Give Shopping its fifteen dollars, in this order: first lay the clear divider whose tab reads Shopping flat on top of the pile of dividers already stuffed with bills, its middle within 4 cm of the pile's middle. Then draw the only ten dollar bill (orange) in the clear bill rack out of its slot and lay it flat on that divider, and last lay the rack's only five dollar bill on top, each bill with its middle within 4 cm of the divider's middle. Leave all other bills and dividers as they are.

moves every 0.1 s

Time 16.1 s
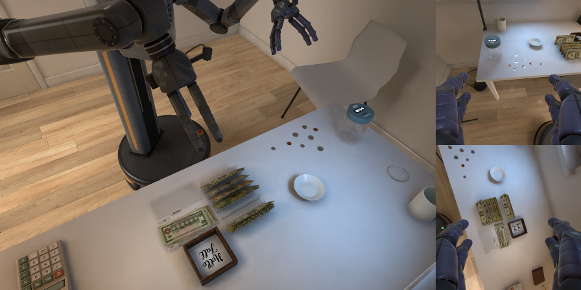C549 R489613369539590480524469408151t522413676i522587676m478587676r478413676e366586411 L578643517532566432409501459151t522588676i522412676m478412676r478588676e502669624

hold
R500499500 L500499500
R500495500e500495500 L500495500e500495500
R500490500e500490500 L500490500e500490500
R499486500e500485500 L500486500e499486500
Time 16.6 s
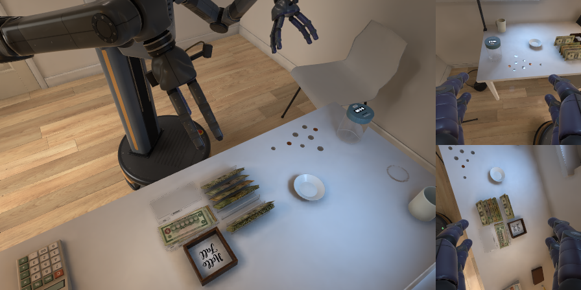C549 R489611368539590480524469408151t522413676i522587676m478587676r478413676e366584411 L578641517532566432409501459151t522588676i522412676m478412676r478588676e502667624

R499483500e500482500 L499483500e499482500
R500478500e500479500 L500479500e500479500
R500475501e501478500 L500475500e502477499
R500473501e501478499 L500473501e503477499
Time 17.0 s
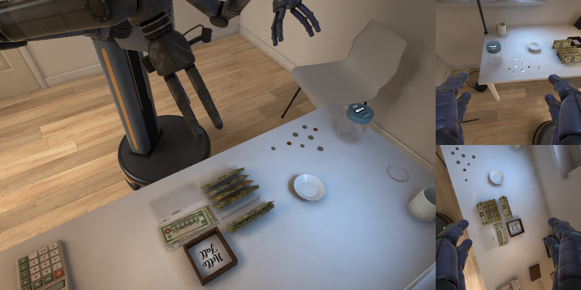C549 R489603368539590480524469408151t522413676i522587676m478587676r478413676e366575411 L578633516532566432409501459151t522588676i522412676m478412676r478588676e503658624

R500476500e501479499 L500476501e502478500
R500479500e500480500 L500479500e500480500
R500480500e500480500 L500480500e500480500
R500480500e500480500 L500480500e500480500
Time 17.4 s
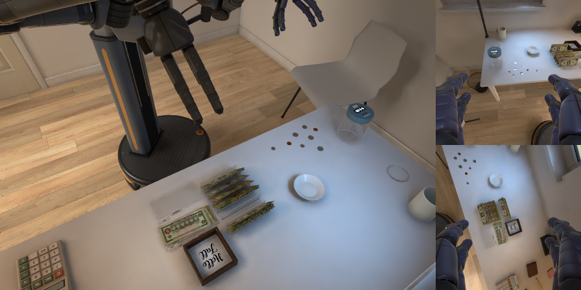C549 R489592369539590480524469408151t522413676i522587676m478587676r478413676e367566410 L578622517532566432409501459151t522588676i522412676m478412676r478588676e503649624

R500480500e500480500 L500480500e500480500
R500480500e500480500 L500480500e499480500
R500479500e500479500 L500479500e499479500
R500478501e500478500 L500478500e500478500
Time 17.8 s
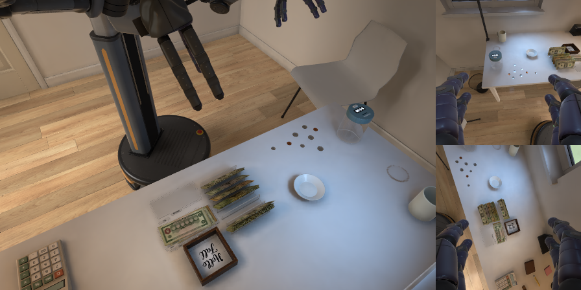C549 R489583368539590480524469408151t522413676i522587676m478587676r478413676e367557410 L578613516532566432409501459151t522588676i522412676m478412676r478588676e503639623

R500478501e500478500 L500478501e500478500
R500478500e500478500 L500478501e500478500
R500477500e500478500 L500478500e500478500
R500478500e500478500 L500478500e500478500
